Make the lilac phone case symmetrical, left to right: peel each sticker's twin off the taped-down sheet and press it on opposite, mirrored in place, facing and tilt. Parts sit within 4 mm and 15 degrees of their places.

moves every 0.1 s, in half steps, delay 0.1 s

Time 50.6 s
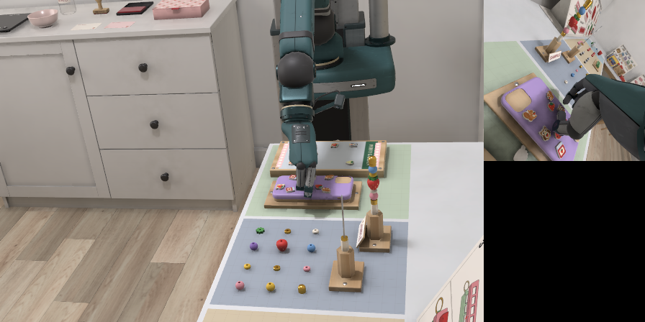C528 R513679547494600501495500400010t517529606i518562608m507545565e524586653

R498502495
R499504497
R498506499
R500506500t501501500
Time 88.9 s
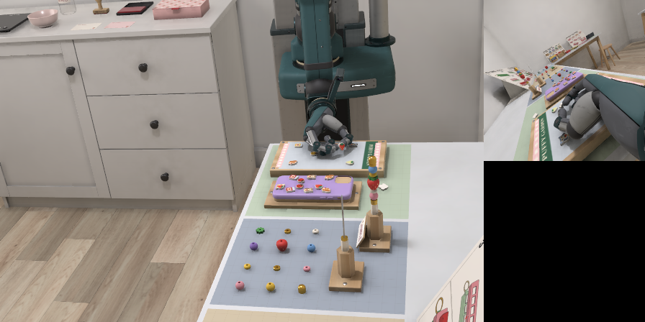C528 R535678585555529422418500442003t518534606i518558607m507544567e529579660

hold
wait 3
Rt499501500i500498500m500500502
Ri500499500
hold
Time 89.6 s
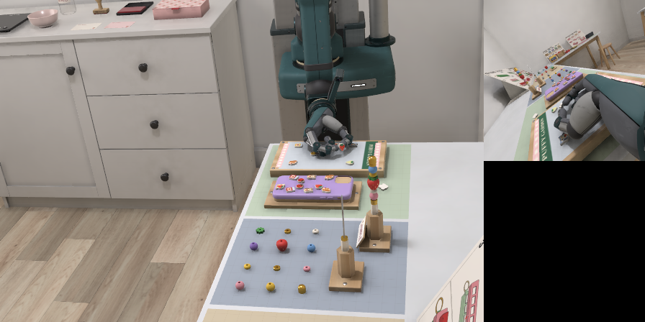C528 R534678585555529422418500442003t517533607i518558608m507544568e529579660

Rt501500500m500500499
Rt501499500i500501500
Rt501497500i500504499
Rt500494500i499506499
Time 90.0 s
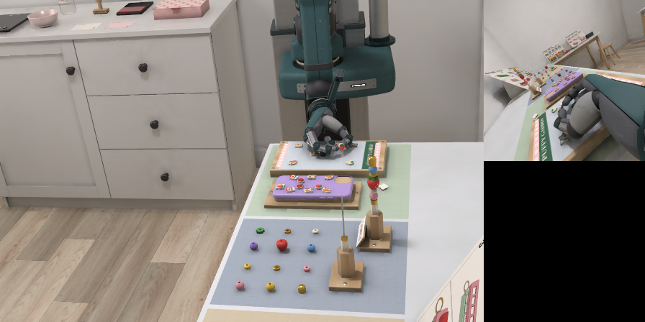C528 R534678585555529422418500442004t517533606i518559607m507544568e529579660

Rt500494501i499509500m500500503
Rt500496500i499508501m500500505
Rm500500505
Ri499503500
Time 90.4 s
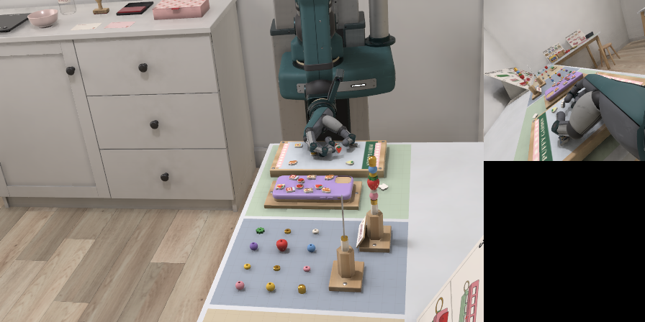C528 R534678585555529422418500442014t518527607i517569608m507544572e529579660

Rm500500502
hold
Ri500499500
Ri500498500
Rt499493500i499506500
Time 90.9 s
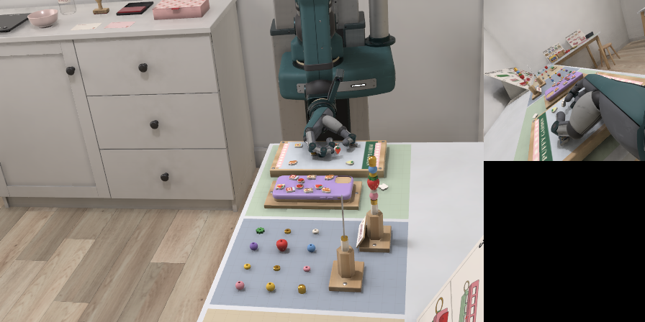C528 R534678585555529422418500442015t518526606i517570608m507544574e529579660

R500494500501500503500t497486507i497520510
R500488500503500503500t497484510i498522510
R501488503505498504500i499513507
R502490505509498506500t498494504i501500501
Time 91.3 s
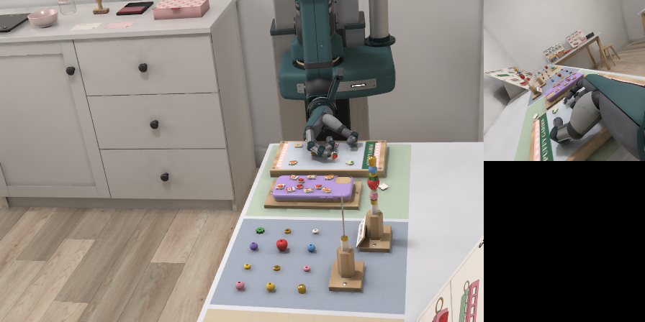C528 R534676585555530422418500442039t515512614i514589617m507544574e529577663

R501490507511498509500i501495500
R501490509513496510500t501500500
R502492512513496510500
R504494512515496510500i500499500
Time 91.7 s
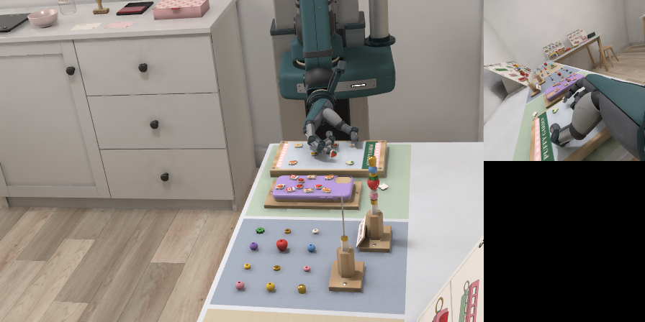C528 R535675587554541427420500440041t515509616i515586618m507544574e530572671

R502496512515496510500
R502496512513496510500
R503496510511496509500
R503496510510496508500
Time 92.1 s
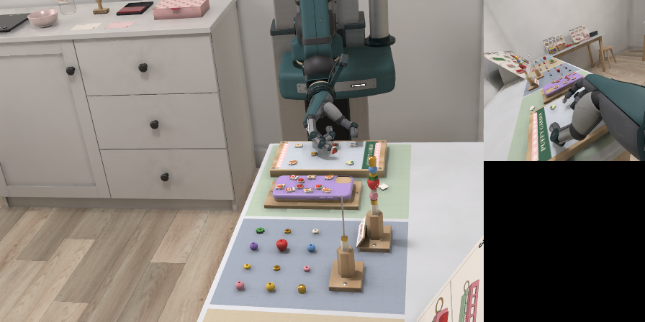C528 R535674589553551432422500438040t515509616i515585618m507544574e530569678

R503498510509496506500
R501498507505498504500
hold
hold
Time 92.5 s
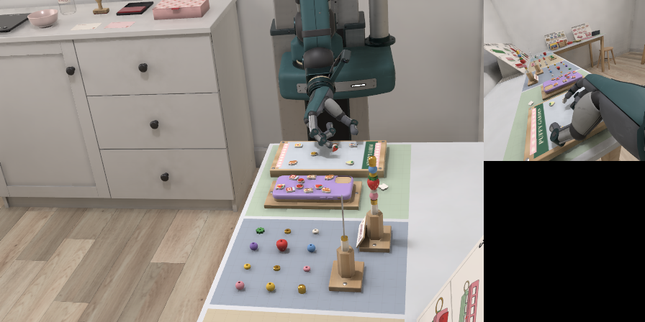C528 R536674591553556436423500436040t515509616i515585618m507544574e531567681

hold
Rt505502501i500503500m499500501
Rt529516502i501516501m499499515
Rt550537493i504534497m497528546
Rt551557477i509548484m498581544
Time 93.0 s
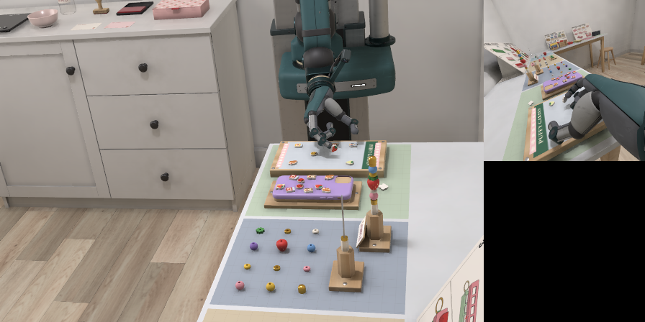C528 R536674591553556436423500436037t533517619i516596619m506542584e531567681

Rt526567463i509540479m499602513
Rt492563461i507522484m501576486
Rt482539476i504508492m501533482
Rt487515492i502501499m500507494
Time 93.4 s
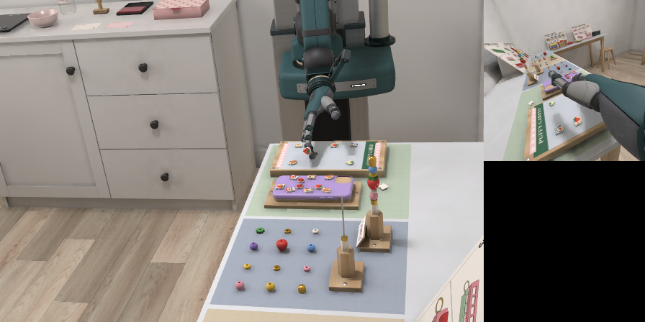C528 R536674591553556436423500436033t570595577i526642599m504644611e531567681

Rt493498506i502492508m500477513
Rt492489514i502485514m500420512
Rt484483517i502474519m501398472
Rt476482514i502480513m501424445
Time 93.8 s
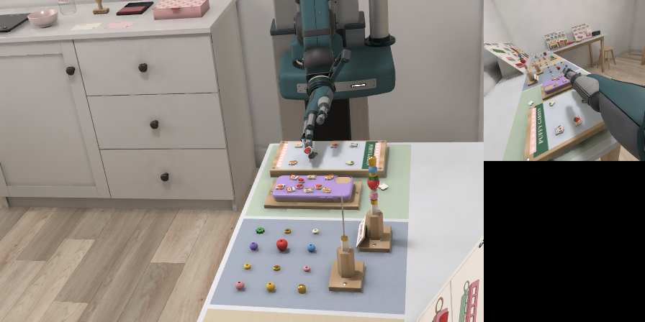C528 R536674591553556436423500436002t555595585i528632609m504591626e531568681

Rt481488507m501471450
Rt490496500i500491504
Rt496497500i499494503m500500493
Rt499497501m500501494
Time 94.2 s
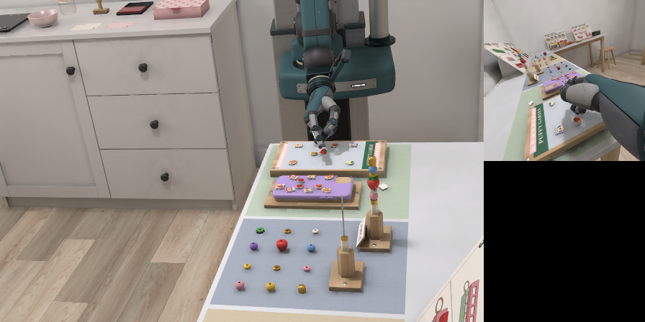C528 R536674591553556436423500436000t534581593i529612620m505539569e531568681

Rt500497501
Rt500498501
hold
R499500497502500501500
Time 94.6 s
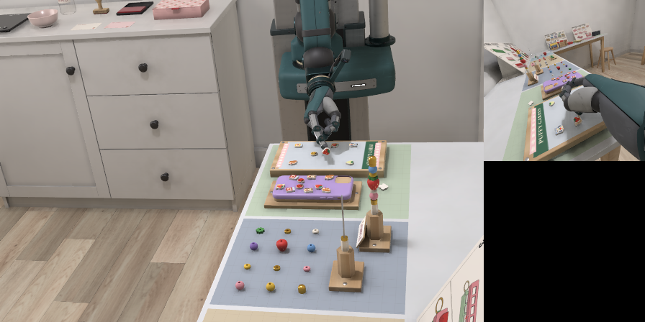C528 R536674591553556436423500436000t533578595i529610622m505540564e531568681

R497502492504500500500
R495504487504502500500
R493506484507502499500
R493504480509502499500
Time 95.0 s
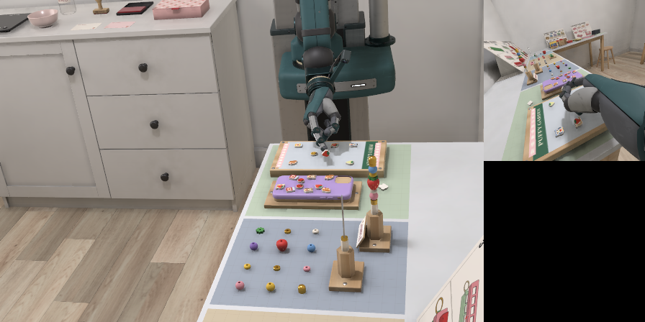C528 R535675589553557437423502437000t533578595i529610622m505540564e530568681

R491504479509502499500
R491504479508502501500
R490504481508502501500
R492504484506502500500
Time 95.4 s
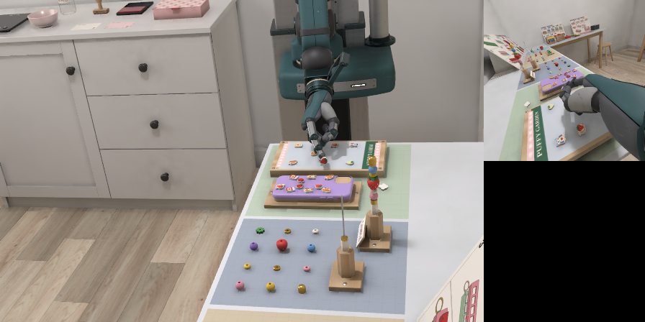C528 R533676585552561440422506438000t533578595i529610622m505540564e530568679

R495504487504502500500
R497502492
R498500495502500501500
hold
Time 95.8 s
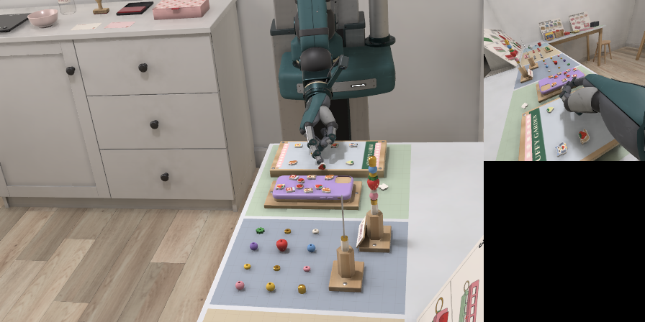C528 R532676583552563442422508438000t533578595i529610622m505540564e530569678

hold
hold
R503500508
R505502513
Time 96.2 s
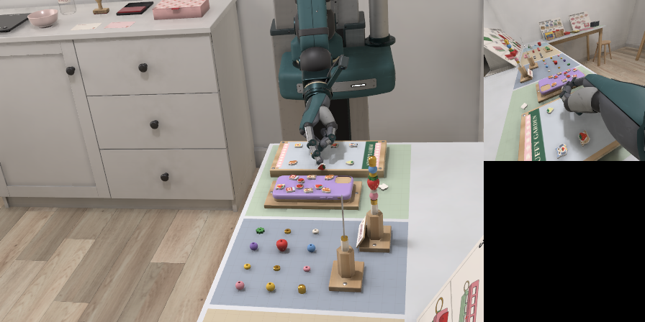C528 R533677583552563442422508438000t533578595i529610622m505540564e530569679

R510502519500498500500
R511502522
R507504520
R503506519
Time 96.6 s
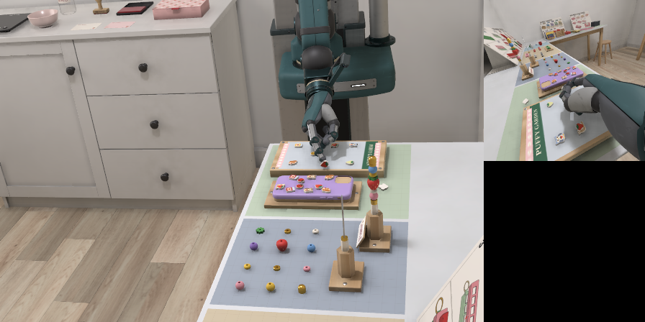C528 R534677587553563443422508438000t533578595i529610622m505540564e530568680

R503506514500500500500
R502504512
R500504511
R498504510502500501500
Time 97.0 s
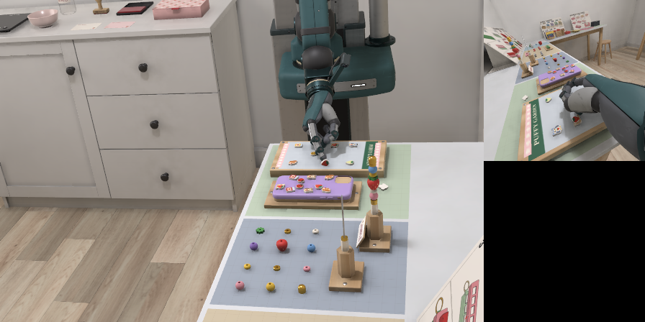C528 R534678590553563443422508437000t533578595i529610622m505540564e530568681

R498502510503498503500
R499502508505498504500
R499502508507496505500
R499500508509496506500
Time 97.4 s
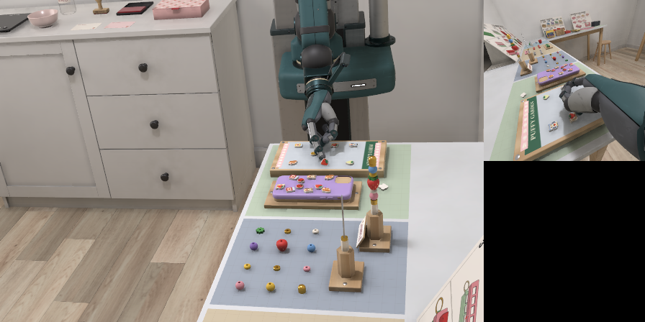C528 R534679592552566445423508437000t533578595i529610621m505540564e530567683

R499500508509496506500
R499500508507496505500
R498500504505498504500
hold
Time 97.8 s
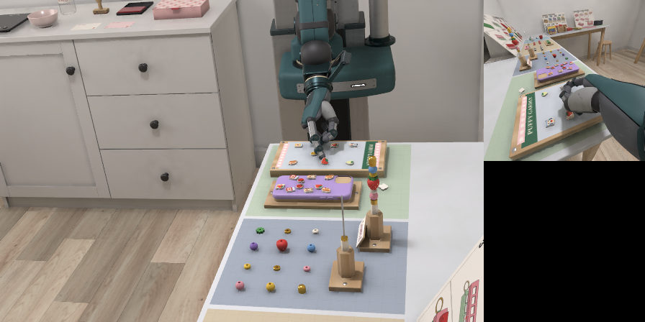C528 R533679593550570450424508435000t533578595i529610622m505540564e530566685

hold
R500500500500500500500
R500500500502498501500
R499500502508494507500
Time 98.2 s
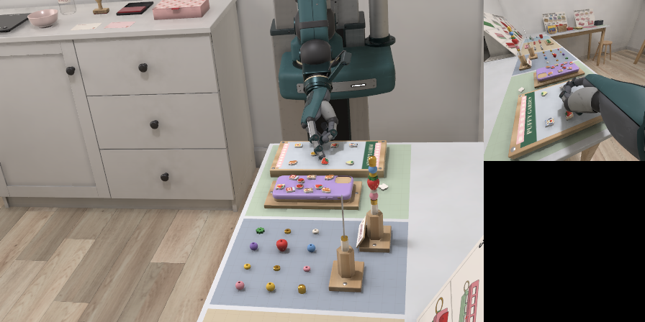C528 R533679593550571451425508435000t533578595i529610622m505540564e530566685

R497498503514490512500
R494496504517486516500
R491496505520482519500
R491496505520480521500
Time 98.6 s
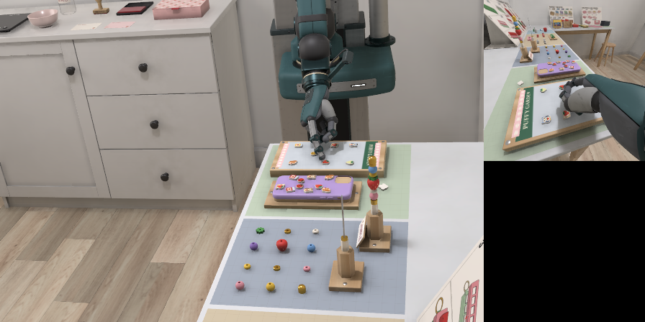C528 R532679595546581464430508429000t533578595i529610622m505540564e530565688

R490496504520478521500
R488496502519476523500
R488496502517474522500
R490498504514478519500
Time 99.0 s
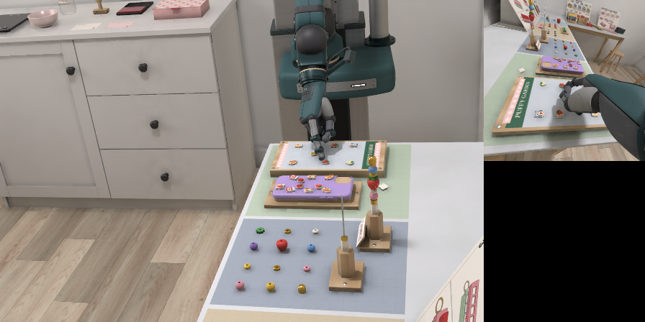C528 R529679596535592484444508418000t533578595i529610622m505540564e530565690

R491496507509482515500
R492496510506486511500
R494496510505490509500
R497498507
